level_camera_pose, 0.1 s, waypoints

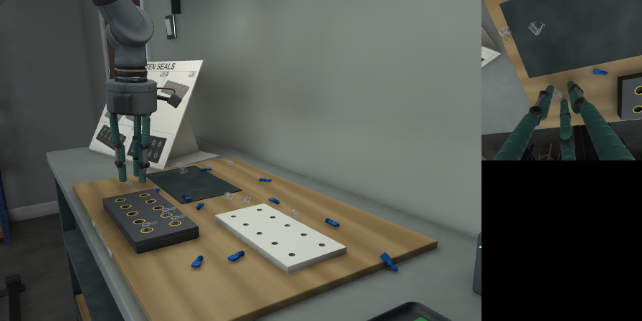R -240 241 862, -9 99 6, 85 11 -52, 33. Base. Camera 278, -1 25 97, 100 4 0
R440560466491599506585511448033 B500500500

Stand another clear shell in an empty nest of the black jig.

R440562466491599506585511448033
